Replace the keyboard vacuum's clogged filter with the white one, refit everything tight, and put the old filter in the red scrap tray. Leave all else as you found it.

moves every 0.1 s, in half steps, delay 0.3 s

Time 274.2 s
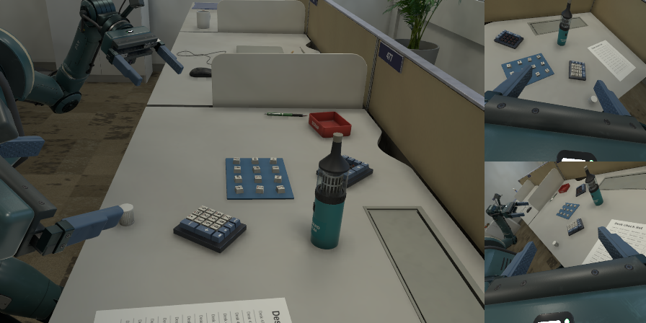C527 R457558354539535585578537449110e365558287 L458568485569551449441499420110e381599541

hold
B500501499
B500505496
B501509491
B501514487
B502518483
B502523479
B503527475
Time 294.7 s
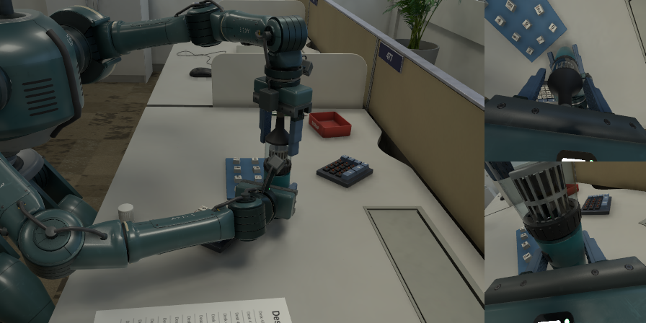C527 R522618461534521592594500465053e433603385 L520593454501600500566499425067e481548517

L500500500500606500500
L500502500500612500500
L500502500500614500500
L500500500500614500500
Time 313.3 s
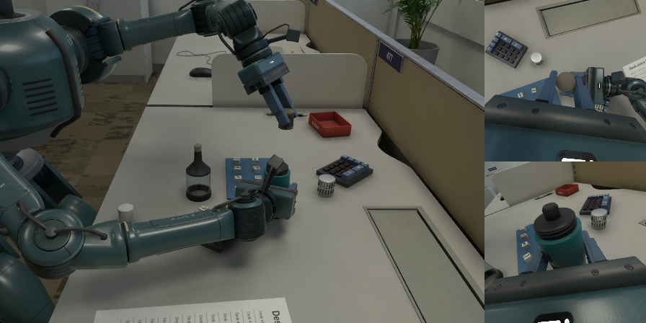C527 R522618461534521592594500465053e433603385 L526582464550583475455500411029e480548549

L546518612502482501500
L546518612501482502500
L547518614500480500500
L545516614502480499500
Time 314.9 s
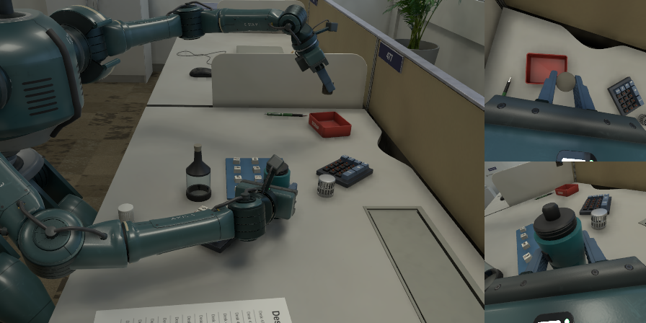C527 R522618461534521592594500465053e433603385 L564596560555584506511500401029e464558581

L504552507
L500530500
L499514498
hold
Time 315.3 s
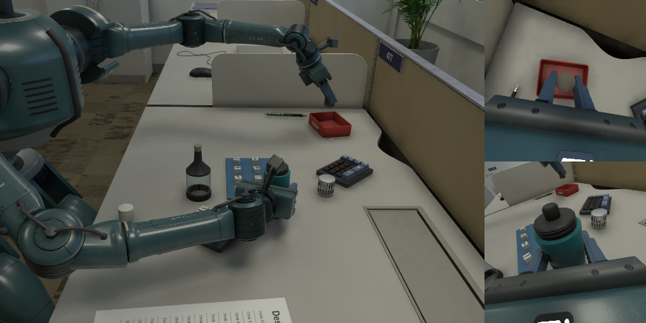C527 R522618461534521592594500465053e433603385 L569609570555583510517500401029e465563581

L500500500
hold
L502504499
L505512497
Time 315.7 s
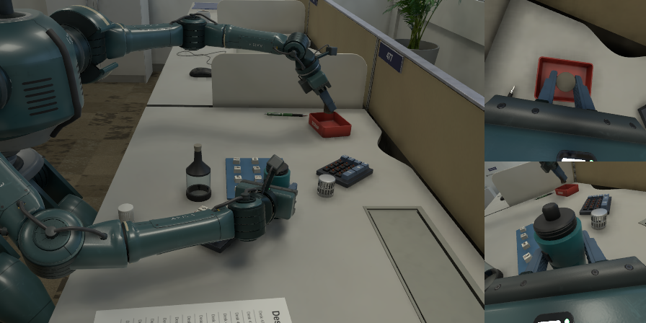C527 R522618461534521592594500465053e433603385 L569614571555583510517500401029e465565581

L507528494
L507544496
L503548497
L502540499
L500532500
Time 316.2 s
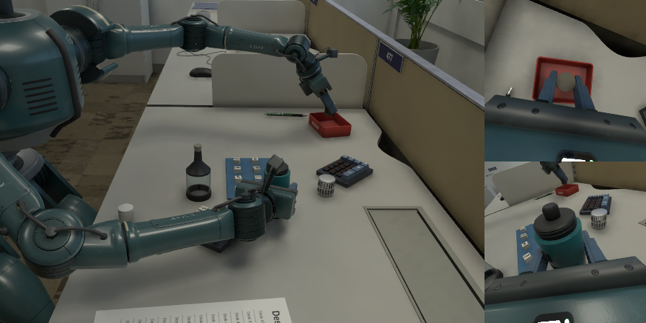C527 R522618461534521592594500465053e433603385 L570616570555583510517500401029e466566579

L500524500
L500514500
hold
hold
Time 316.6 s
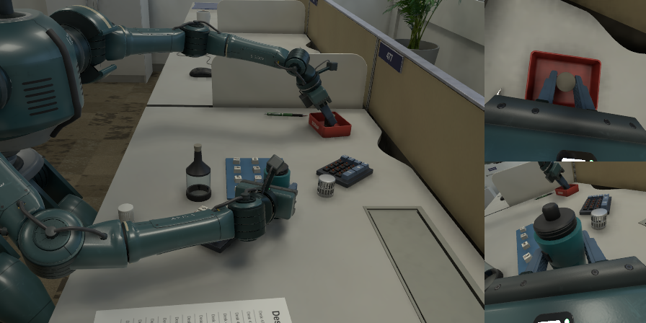C527 R522618461534521592594500465053e433603385 L570624570555583510517500401029e467569578

L500504500498500501515
hold
L500502500500500500500
hold
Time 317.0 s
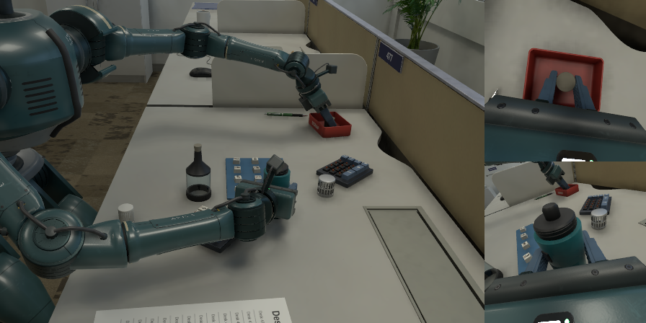C527 R522618461534521592594500465053e433603385 L570626570555583510517500401029e467570578

L500492500
L500478500
L500454500
L499426498e498464509
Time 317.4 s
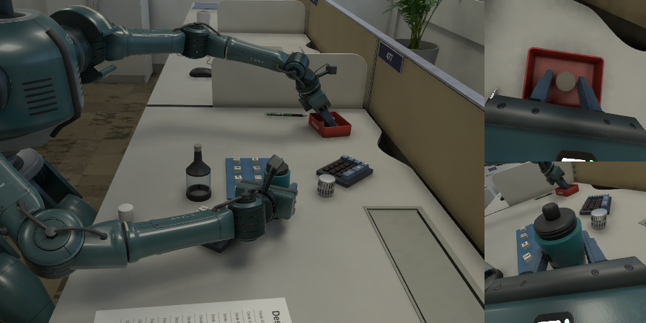C527 R522618461534521592594500465053e433603385 L570627570555583509517500401044e467570578

L491406490503506503500
L477394477504512507500
L460402457505520509515
L443418441507528513500
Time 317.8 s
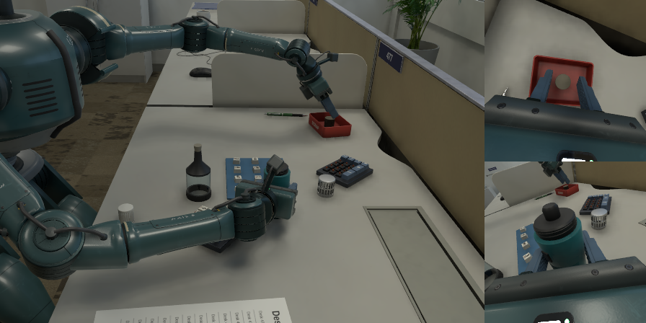C527 R522618461534521592594500465053e433603385 L570615569555583509517500401044e467566579

L429438428510534514500
L420456418510540516500
L415472413511544518500
L412484410511546518500
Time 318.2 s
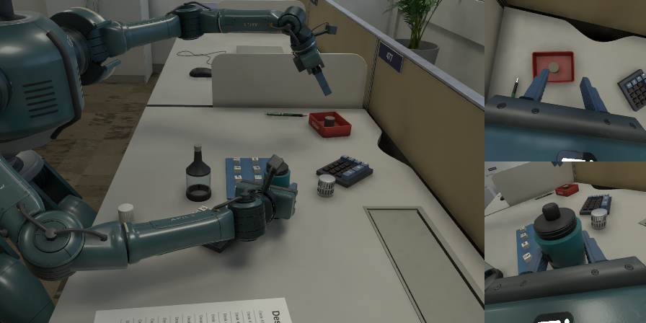C527 R522618461534521592594500465053e433603385 L560595559550586504499506400059e463558583

L412494410511546518500
L410500410508546516500
L411504408507546517500e505490495
L409506408504548515500e510488489
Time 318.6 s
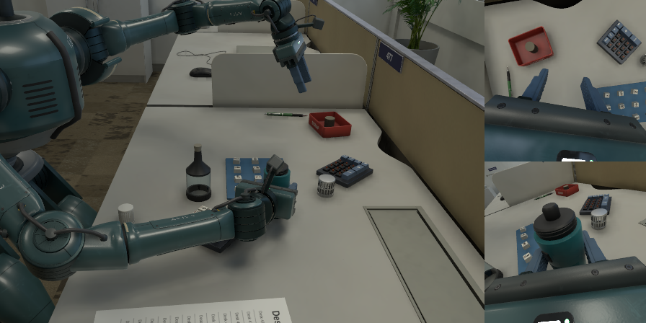C527 R522618461534521592594500465053e433603385 L541590541541591498467512406059e460555585

L409506406504548514500
L409506408502548514500
L411504408499548513500
L409504408499548511500
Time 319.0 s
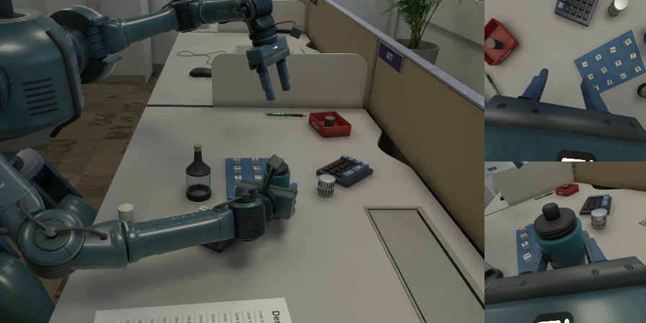C527 R522618461534521592594500465053e433603385 L525590524530595492440512421059e461553585

L409504408499548511500
L409504408496550509500e527488462
L410504410494550510500
L410502410494548508500
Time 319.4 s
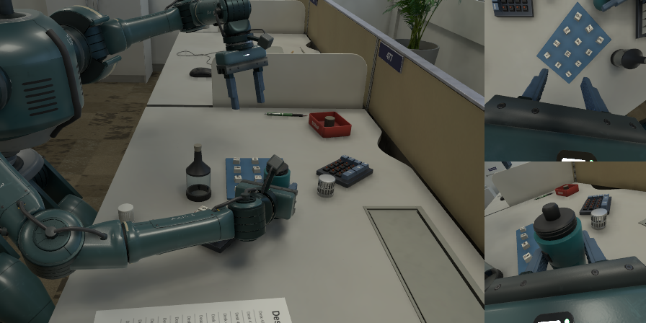C527 R522618461534521592594500465053e433603385 L503591503517597484413507451059e465553580

L412502410491548506500
L410502410489548507500
L410502410489548505500
L410502410487546506500e530500426
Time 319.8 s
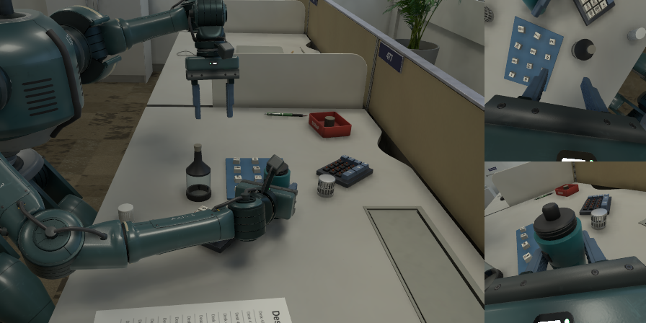C527 R522618461534521592594500465053e433603385 L484591484504597477401501485059e471551571

L410506412486546504500e527502422
L413514413484546502500e524512419
L421530422486542502500e521524424
L438550438488532501500e515532440
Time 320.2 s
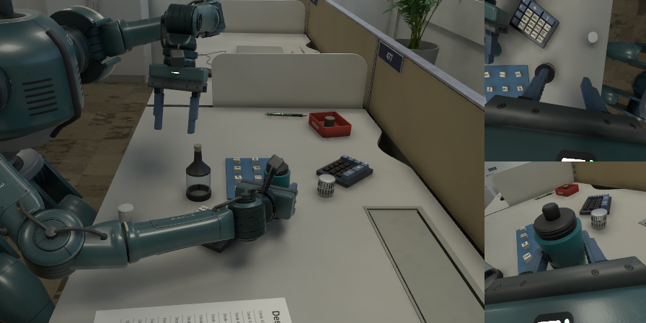C527 R522618461534521592594500465053e433603385 L464592465491595470402497520059e478551556

L458566457490522503500
L474576472492514502500
L486570485
L495554495
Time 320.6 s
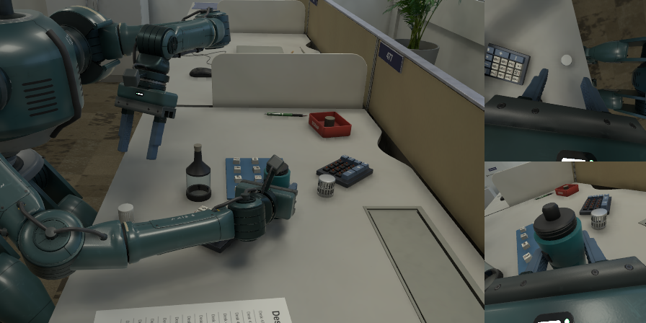C527 R522618461534521592594500465053e433603385 L450598451483593466410499544059e482555540

L500532500500500500500
hold
hold
hold
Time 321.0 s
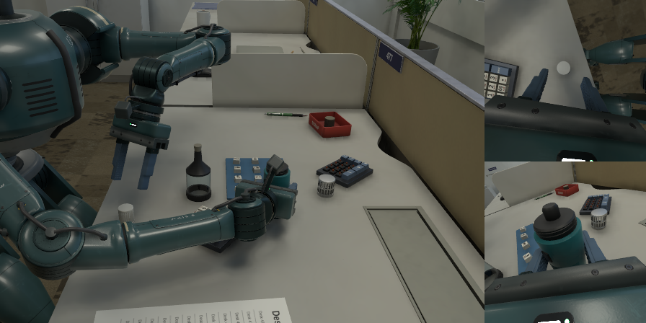C527 R522618461534521592594500465053e433603385 L446613447479591465414500550059e483564536

hold
L501510496
L498522492500500500486
L496540486
L493550483
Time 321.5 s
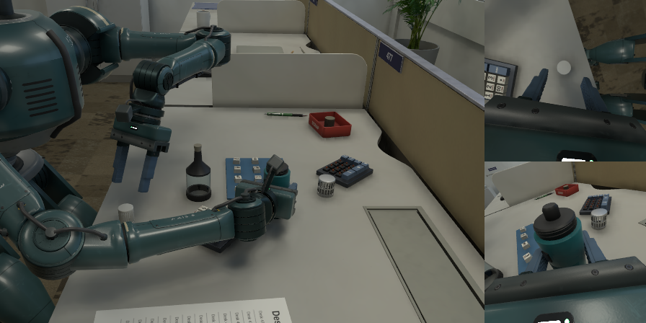C527 R522618461534521592594500465053e433603385 L447614447480591465414500550059e483564537

L493550481
L492542484
L493532487
L496522493499500498500
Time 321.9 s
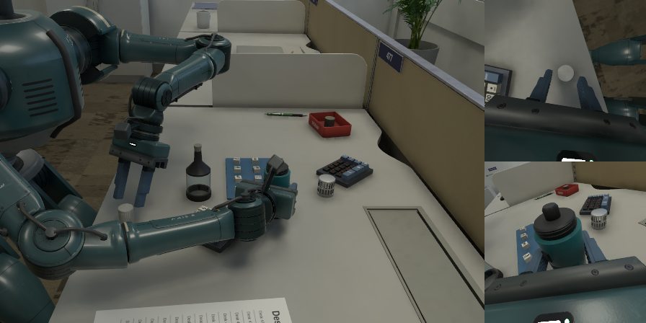C527 R522618461534521592594500465053e433603385 L446623444479591465414500550045e483569534

L497512497
hold
hold
hold
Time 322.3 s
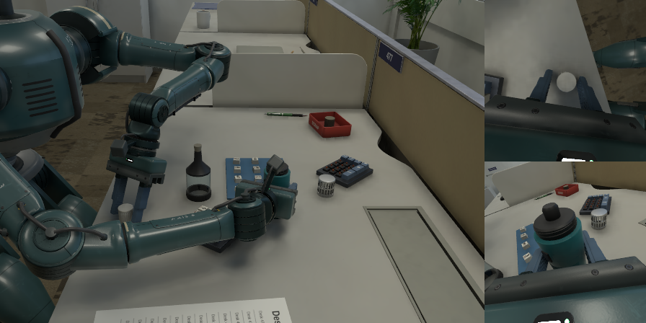C527 R522618461534521592594500465053e433603385 L444629441480591465414500550045e483573530

L502500499500500500460
L502500499500500500460
L500500500500500500460
hold
hold
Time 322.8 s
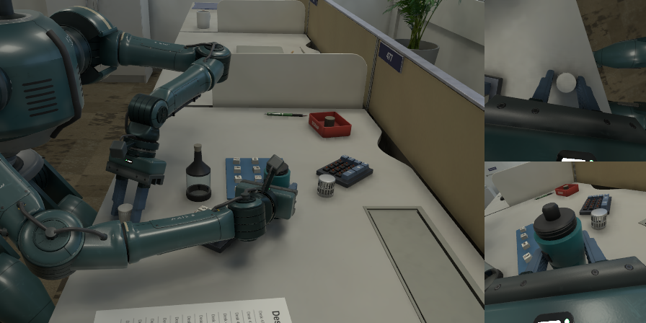C527 R522618461534521592594500465053e433603385 L444629441480591465414501550040e483573530

hold
L500492500
L502476499
L504450501500498500500
L511422501500496500500
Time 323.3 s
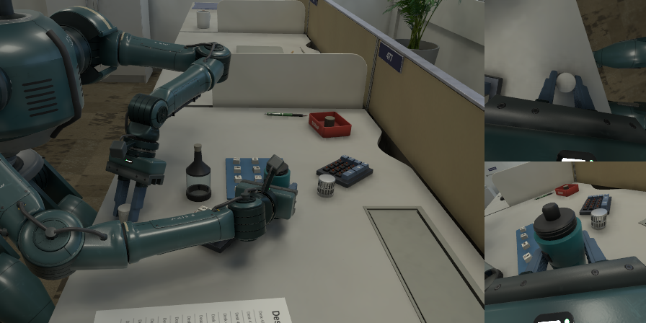C527 R522618461534521592594500465053e433603385 L444629441480591465414501550029e483573530

L526404505502488501500
L546396510504478501500e499432521
L571404516506466498500
L591418521508456498500
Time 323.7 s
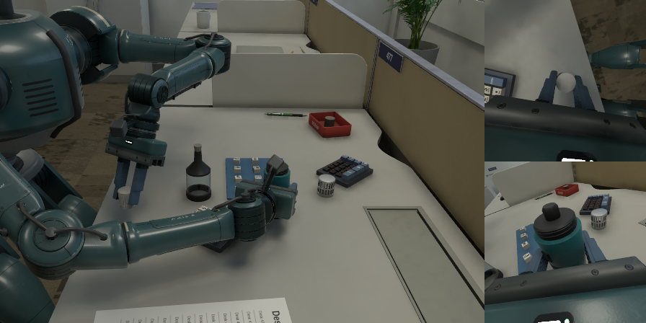C527 R522618461534521592594500465053e433603385 L446616442481591464412501548029e483568531

L606440526508448498500
L617458529506444498500
L622474530504442499500
L624484531501440498500
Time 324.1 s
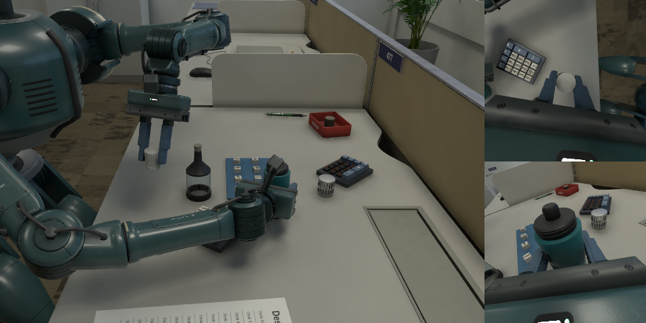C527 R522618461534521592594500465053e433603385 L462597446491593464403500523029e483555537

L624490531501440496500
L624490531497440495500
L619490528495442495500e495490514
L611496528493444496500e496490509
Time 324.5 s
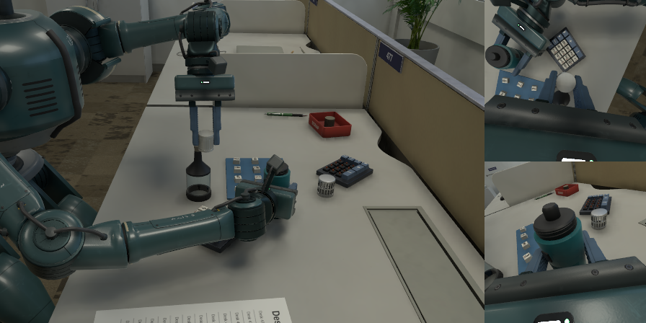C527 R522618461534521592594500465053e433603385 L488591452507594466402500479029e481551544

L586506521495458495500e499500504
L547520512497476497500
L518522504
L504514501
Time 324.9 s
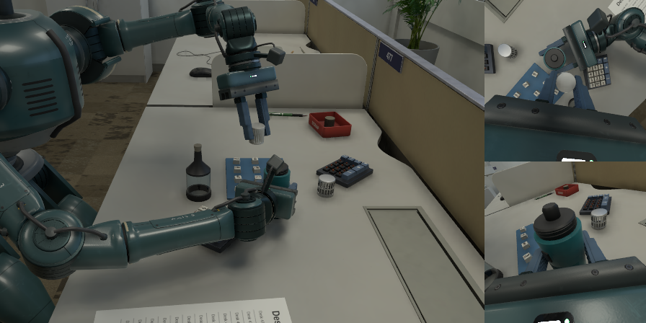C527 R522618461534521592594500465053e433603385 L512590458523592468419500441029e480549547

L500504500500500500500
hold
hold
L509502487
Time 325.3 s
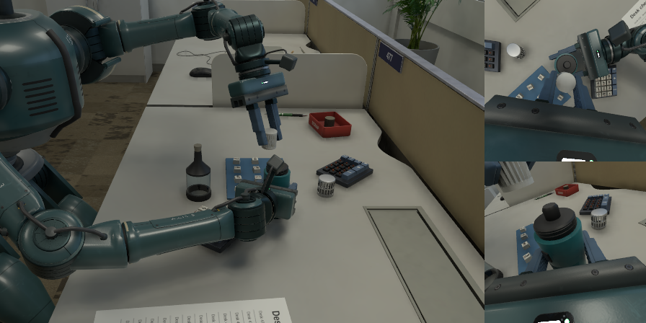C527 R522618461534521592594500465053e433603385 L516593459527591469423501436029e481551547

L517506477
L519510472
L519512476
L512516484
L506520492
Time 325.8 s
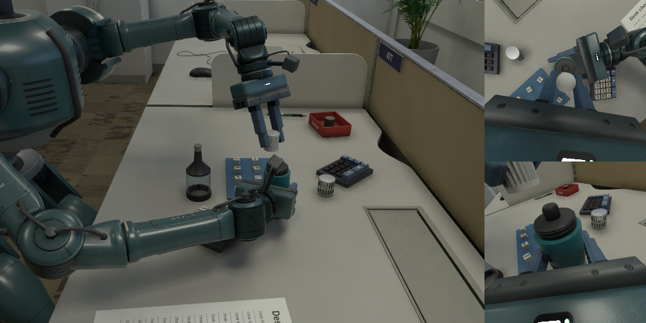C527 R522618461534521592594500465053e433603385 L518593457526591469423501436029e481551544

L501520498
L500520500
L500520500
L500520500
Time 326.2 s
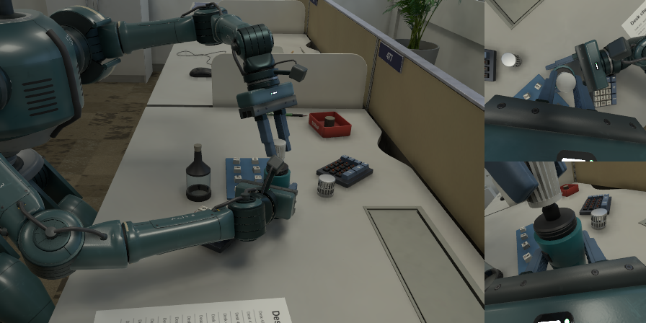C527 R522618461534521592594500465053e433603385 L520596453526591469423501436029e482553540

L500518500
L500516500
R501502502
hold
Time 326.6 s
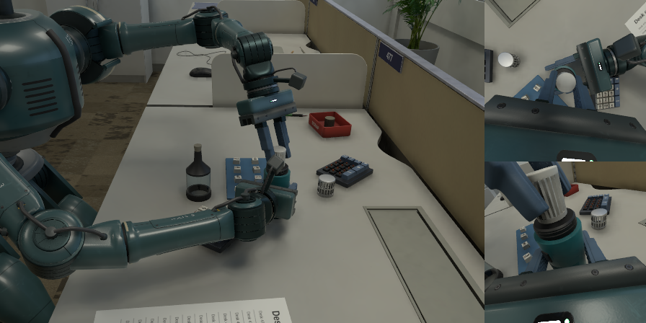C527 R522618461534521592594500465053e433603385 L520600453527591469423501436029e482554541

hold
L498512501
L498506501
L500502500
L500498500
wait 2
L500504500
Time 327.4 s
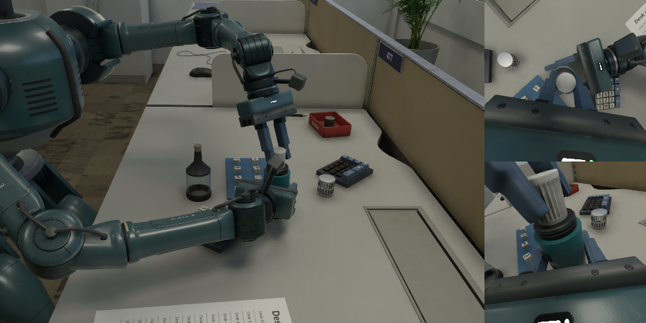C527 R522618461534521592594500465053e433603385 L520600453527591469423501436029e482554541

L500508500498500501515
L498510501
L501506502500500500500
hold
L502498499
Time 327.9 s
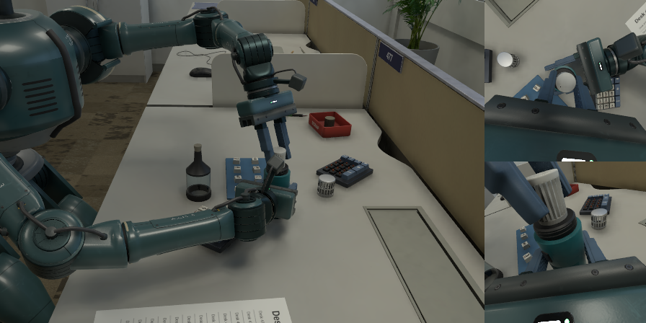C527 R522618461534521592594500465053e433603385 L520600453527591469423501436030e482555541

L500486500
L500468500
L505442503500498500500
L513426511500492500523
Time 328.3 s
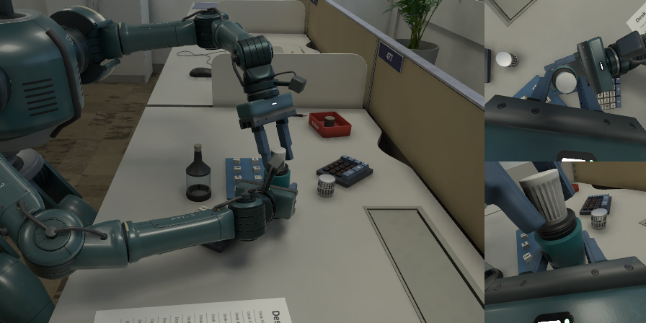C527 R522618461534521592594500465053e433603385 L520601453526591469423500436044e482555541

L541440539499476498500
L569472564499460498500
L583514577497450497500
L580542574497452495500
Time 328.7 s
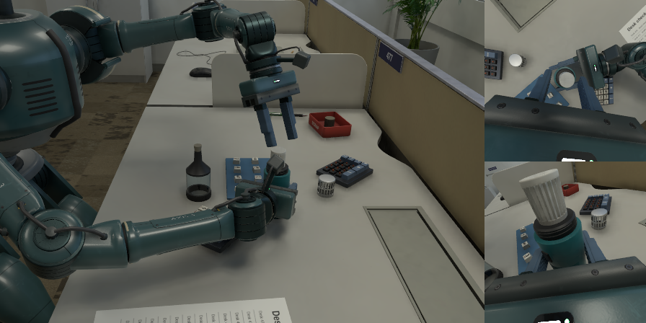C527 R522618461534521592594500465053e433603385 L522589455528591470426501433052e482550541

L566564563497460495500
L550572547497470497500e500528516
L533580531498480499500e501528510
L519578518499488498500
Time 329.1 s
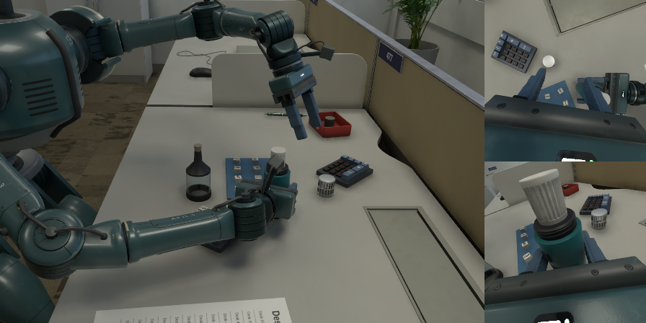C527 R522618461534521592594500465053e433603385 L539592470539590479453500412067e481550546

L508564508
L502542501
L500520500
hold
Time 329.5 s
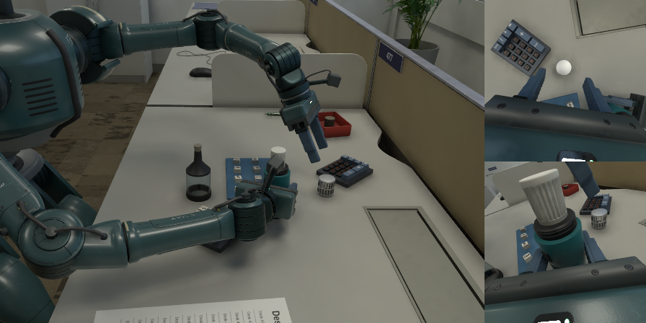C527 R522618461534521592594500465053e433603385 L545609476543589484465500406067e481557548

hold
L504508499
L508520498500500500486
L515536494
L521544492
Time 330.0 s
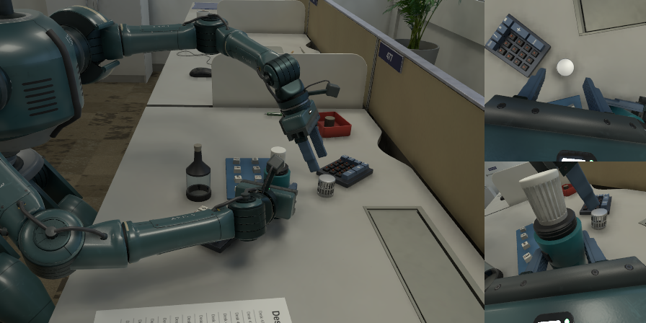C527 R522618461534521592594500465053e433603385 L545613476543589484465500406067e481559548

L521546492
L519538493
L513528494
L509518495
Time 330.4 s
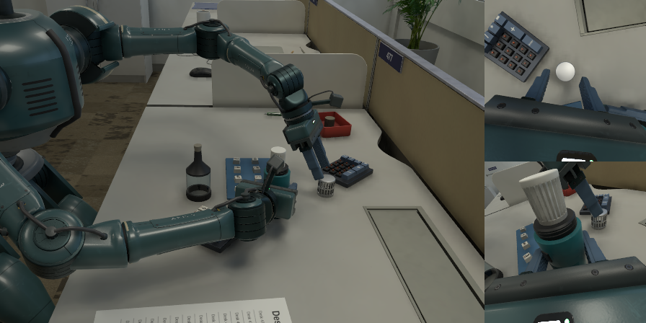C527 R522618461534521592594500465053e433603385 L548619475543589484465500406053e482563545

L506510498
L502504499
hold
hold
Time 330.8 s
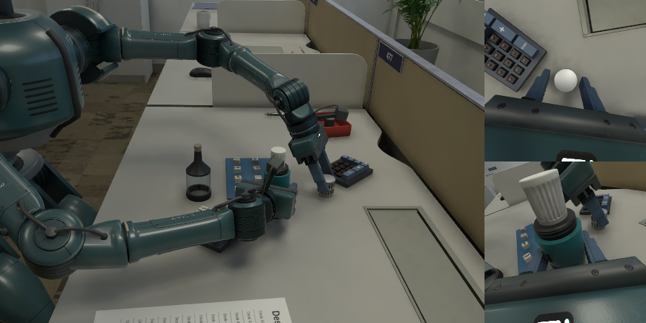C527 R522618461534521592594500465053e433603385 L551625474543589484465500406053e483566541

L501500502500500500460
L501500502500500500460
L500500500500500500460
L502500499500500500462
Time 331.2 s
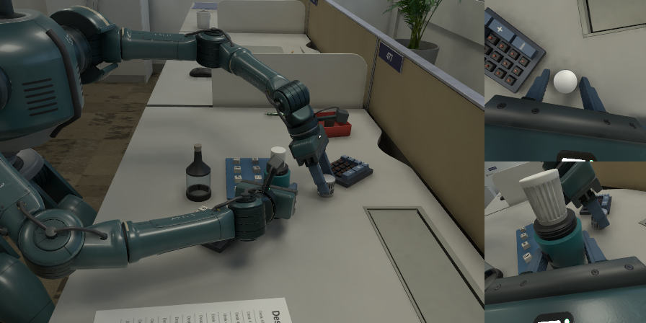C527 R522618461534521592594500465053e433603385 L551626474543589484465500406053e483567541

L502498499
L500486500
L499466498
L498434499
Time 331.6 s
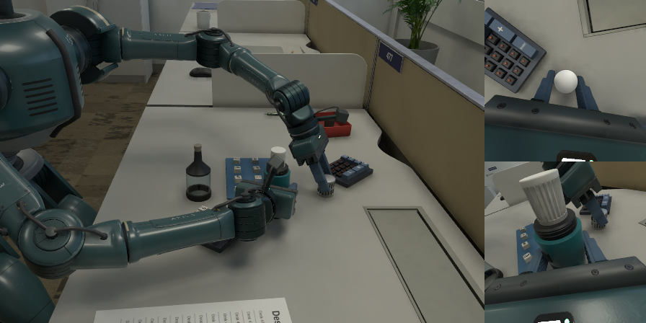C527 R522618461534521592594500465053e433603385 L551626474543589484465500406037e483567541

L493410498
L481390493500502500500
L469388483500504500500
L448396475500508500500
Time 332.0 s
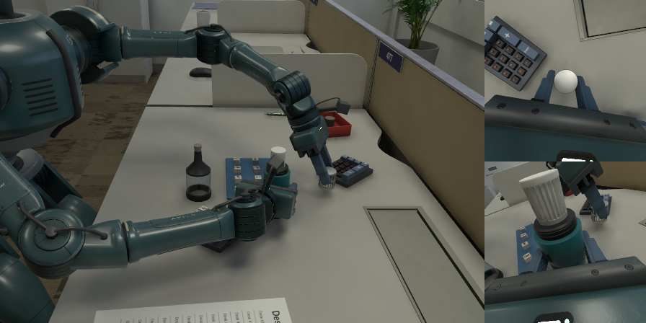C527 R522618461534521592594500465053e433603385 L551619474543589484465500406037e483563542

L427412466500510500500e491448506
L408438458501512502500e491458506
L398460453501514502500e494468500
L398474453501514502500
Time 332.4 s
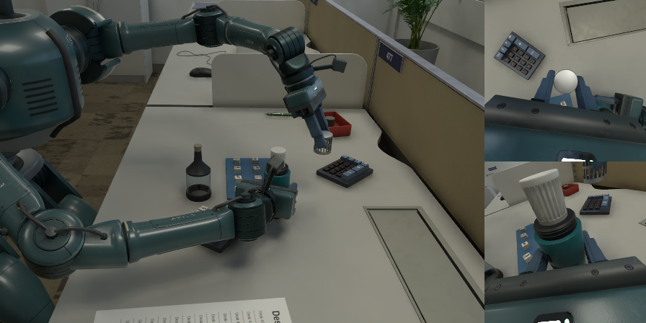C527 R522618461534521592594500465053e433603385 L544595471543589482462500407037e482553544

L408482456500514500500
L436498469
L467514484499504502500
L488514495
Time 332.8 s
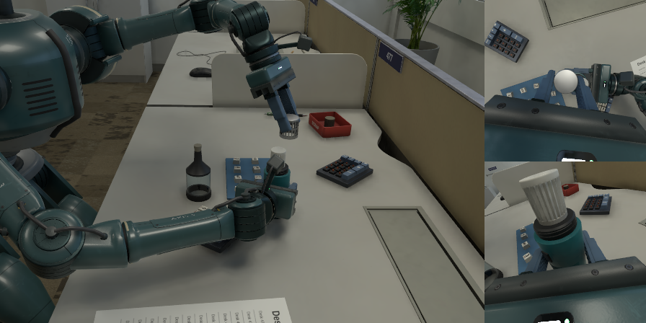C527 R522618461534521592594500465053e433603385 L523585461541589479454500411037e480545544

hold
L500502500
hold
hold
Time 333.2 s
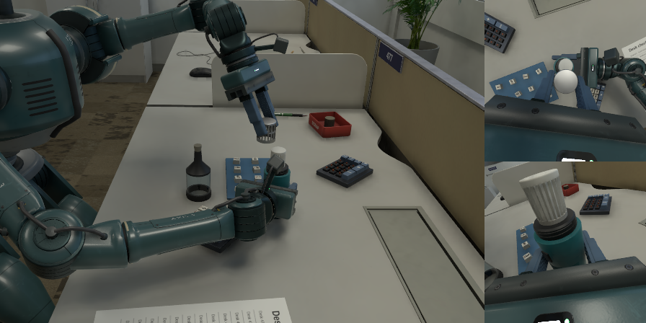C527 R522618461534521592594500465053e433603385 L514586457540589477450500413037e480545543

hold
L513502493
L525502485
L530506482
L527510485
L518516491
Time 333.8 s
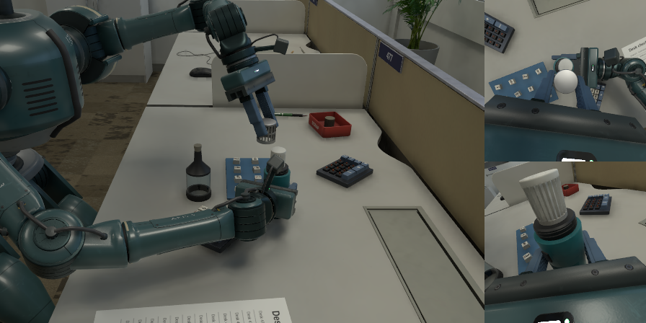C527 R522618461534521592594500465053e433603385 L514586457540589476450499414037e480545543

L508520498
L502522499
L500524500
L500532500
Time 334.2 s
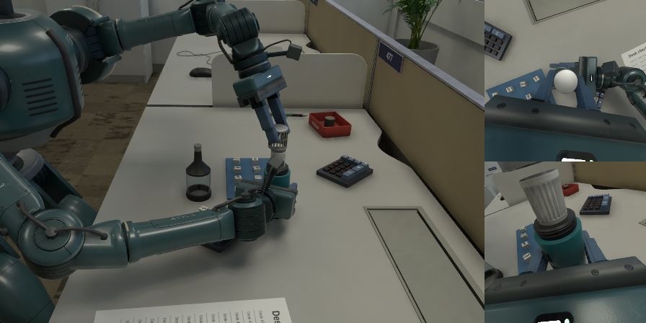C527 R522618461534521592594500465053e433603385 L520588454539589477450499413037e481546539

L500540500
L500538500
L500528500
hold
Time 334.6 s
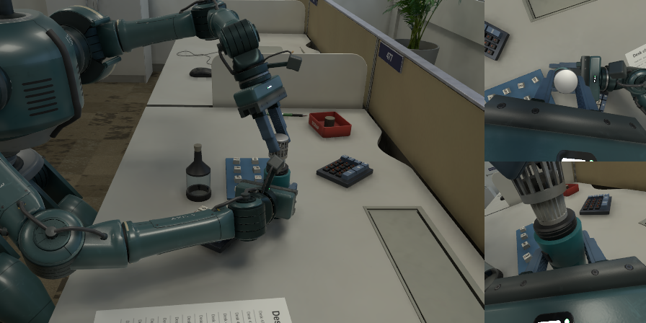C527 R522618461534521592594500465053e433603385 L521594453540589477450500414037e482549539

hold
L500514500500502500515
hold
L501512502501500502500
